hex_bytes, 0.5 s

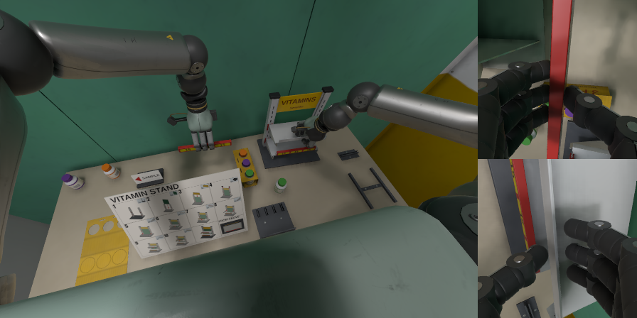R 271 585 486, -7 90 43, -16 -43 89, 14, tips 0 -17 144, 23 15 146, 0 15 146, -23 14 146. L -121 515 391, 2 98 -18, -16 18 97, 5, tips 0 12 144, 23 -11 146, 0 -11 146, -23 -10 146. Base. Camera 785, 0 84 54, 100 0 0

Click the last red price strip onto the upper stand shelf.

8048095446818F9806DEA80080D80B8008008008008008008008008008048017FF800800800FFF800800800800800800800800800800800800800800800
